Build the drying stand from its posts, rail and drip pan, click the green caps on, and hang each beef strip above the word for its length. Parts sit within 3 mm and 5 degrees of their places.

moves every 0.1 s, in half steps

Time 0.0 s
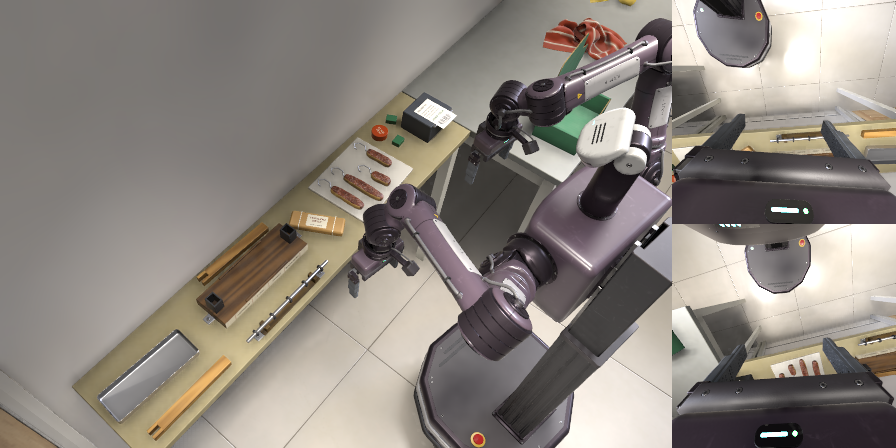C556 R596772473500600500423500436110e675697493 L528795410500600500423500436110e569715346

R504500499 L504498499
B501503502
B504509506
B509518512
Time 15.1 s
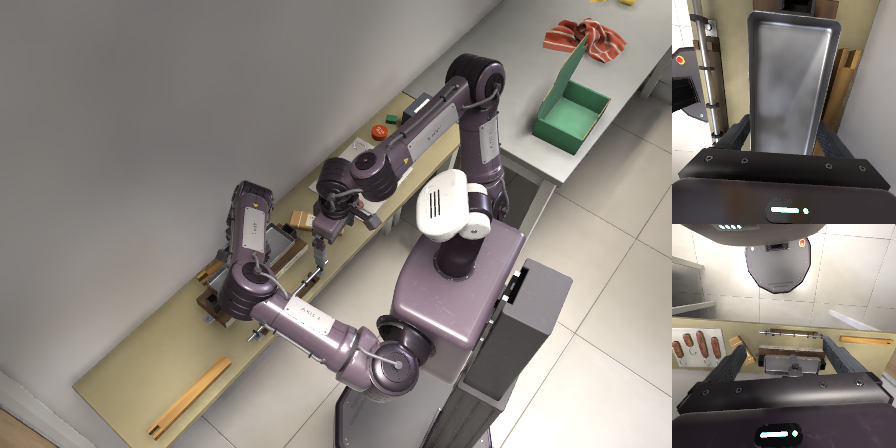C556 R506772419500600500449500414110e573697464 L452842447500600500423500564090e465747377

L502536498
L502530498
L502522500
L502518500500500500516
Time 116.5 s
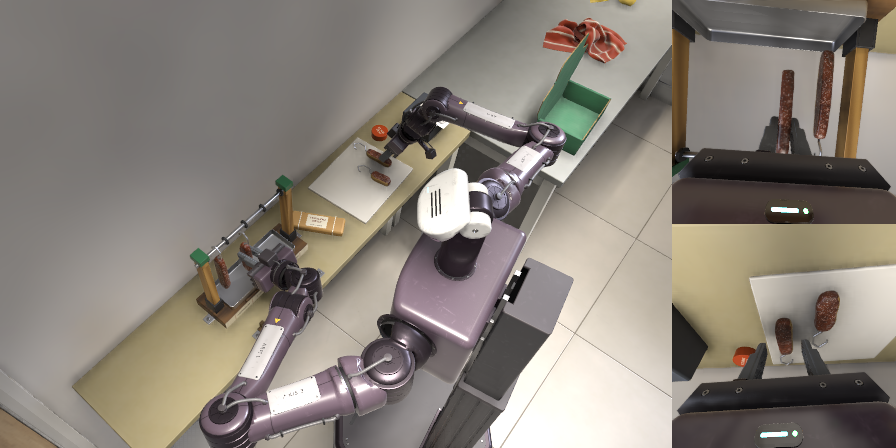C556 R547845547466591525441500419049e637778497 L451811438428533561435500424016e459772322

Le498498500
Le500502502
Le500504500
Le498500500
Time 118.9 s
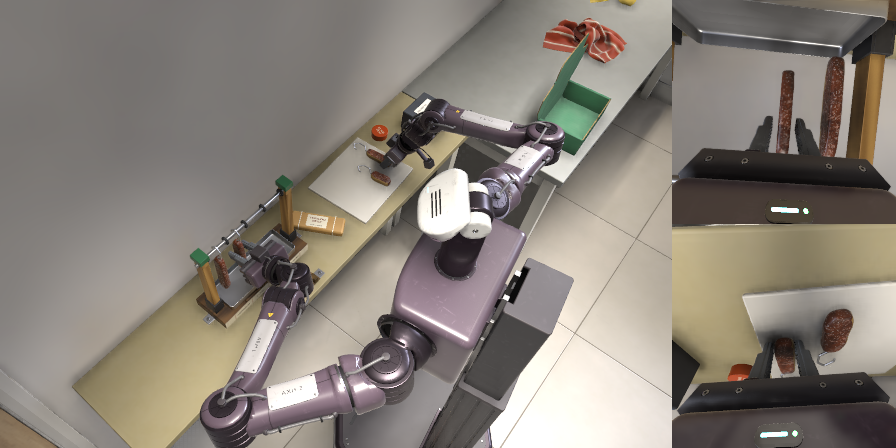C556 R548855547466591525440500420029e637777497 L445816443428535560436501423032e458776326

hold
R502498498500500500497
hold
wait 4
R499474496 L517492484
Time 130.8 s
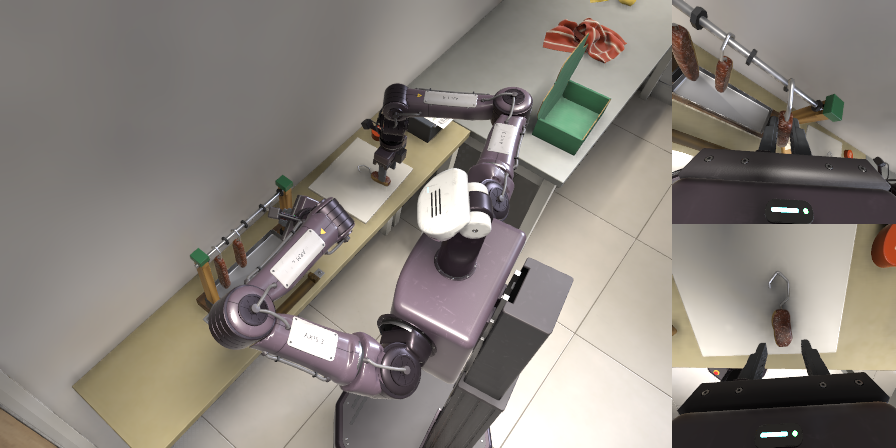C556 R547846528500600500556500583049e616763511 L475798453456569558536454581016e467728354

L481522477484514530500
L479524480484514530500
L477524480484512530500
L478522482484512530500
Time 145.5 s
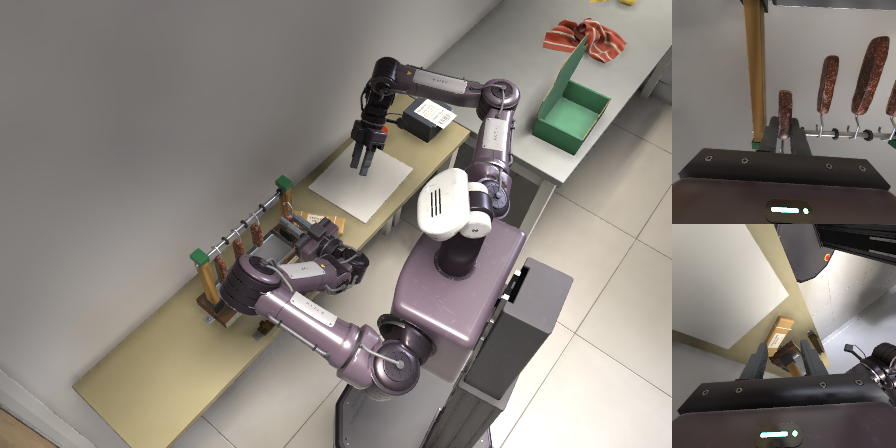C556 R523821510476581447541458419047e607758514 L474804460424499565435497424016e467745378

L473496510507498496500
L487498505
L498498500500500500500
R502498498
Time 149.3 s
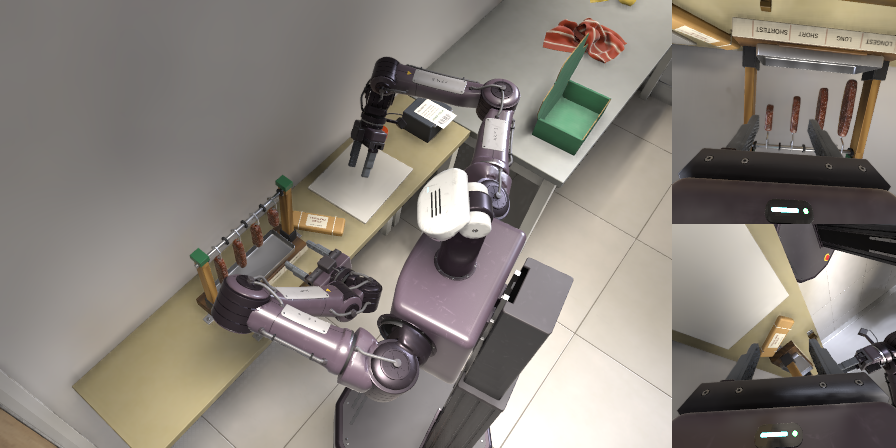C556 R523822510476581446541458419071e607758514 L483818441425520563436500423070e462753372

hold
L502500500
hold
hold
hold
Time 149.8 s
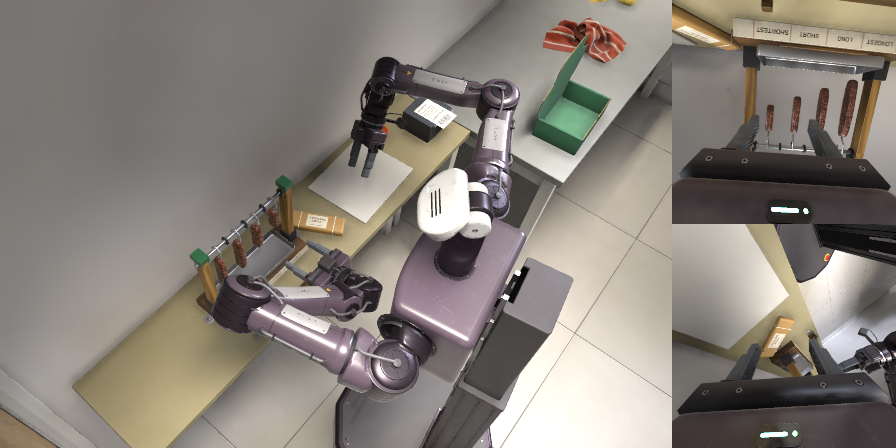C556 R523822510476581446541458419071e607758514 L483818442425520563436500423070e462753373

hold
hold
hold
hold
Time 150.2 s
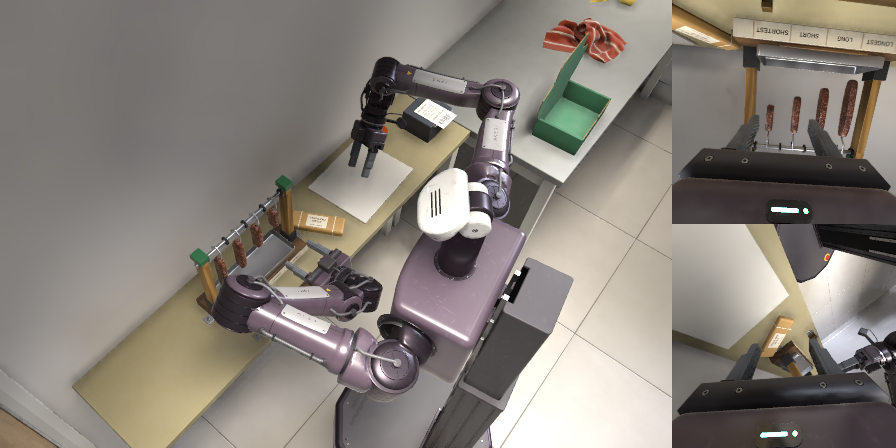C556 R523822510476581446541458419071e607758514 L483818441425520563436500423070e462753373

hold
hold
hold
hold
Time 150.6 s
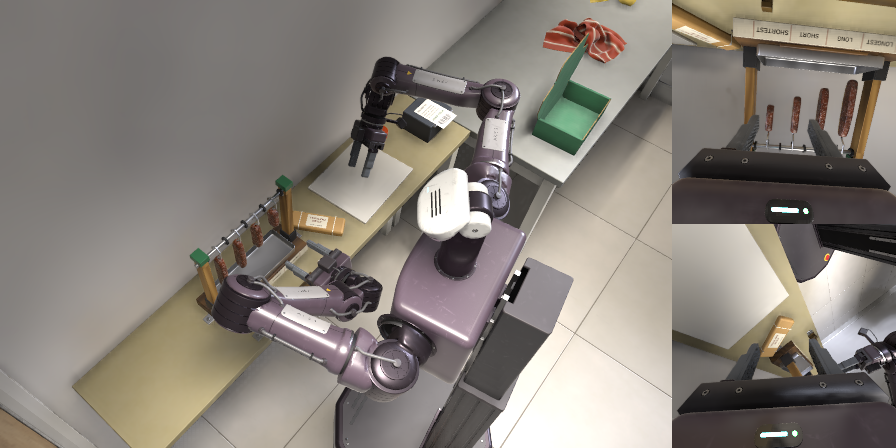C556 R523822510476581446541458419071e607758514 L483818442425520563436500423070e462753373

done
